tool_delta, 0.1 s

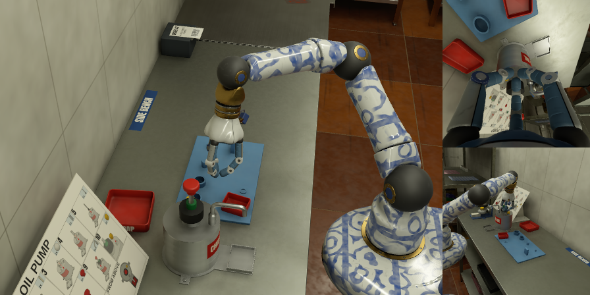R 16 962 1027, -11 96 -27, 47 -19 -86, 8, tips 0 -13 145, 10 6 144, -10 6 144. Base. Camera 1159, 2 65 76, 100 -2 0

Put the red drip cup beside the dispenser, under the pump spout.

R533497505498496482510t500496502i505503503m496503503 B500500500
